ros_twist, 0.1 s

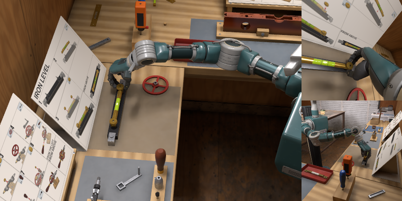R 745 -27 63, 0 0 -100, 100 0 0, 26, tips 14 26 124, 24 67 125, 6 66 125, -10 40 61, -21 40 56. Base. Camera 29 1102 1426, 31 -60 -74, -89 -45 -1

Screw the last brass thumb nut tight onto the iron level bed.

twist: {linear: {x: -0.005, y: 0.005, z: 0.005}, angular: {x: -0.02, y: 0.00, z: 1.71}}
gripper: {position: 0.018}
thumb: {thumb_x: 0.002, thumb_y: 0.025, thumb_z: 0.000}
index: {index_x: 0.000, index_y: -0.031, index_z: 0.001}
middle: {middle_x: 0.000, middle_y: -0.034, middle_z: -0.009}
ring: {ring_x: 0.000, ring_y: 0.000, ring_z: 0.000}
little: {little_x: 0.000, little_y: 0.000, little_z: 0.000}
cmd_vel: {linear: {x: 0.000, y: 0.000}, angular: {z: 0.00}}
